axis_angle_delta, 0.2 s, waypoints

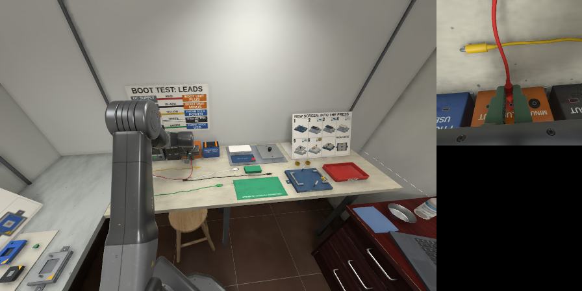R 395 -583 46, 24 -32 -92, 79 61 0, 10. Base. Camera -123 -77 666, 42 -68 -60, -85 -53 0

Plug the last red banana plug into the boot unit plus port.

position: 0.5 -0.7 0.0; rotation: 0.90 0.43 -0.10 0.5; gripper: 0.0
base: 0.0 0.0 0.0
